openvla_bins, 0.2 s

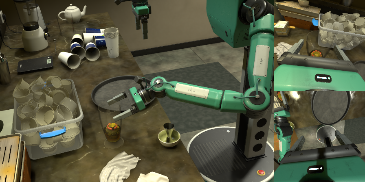R 21 -263 1446, 7 85 53, -24 -50 83, 110. L -94 77 1328, -90 44 -2, -27 -49 83, 110. Camera 922, -7 -85 -52

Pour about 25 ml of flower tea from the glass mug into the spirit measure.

128 128 128 128 128 128 255 117 133 128 128 128 128 254
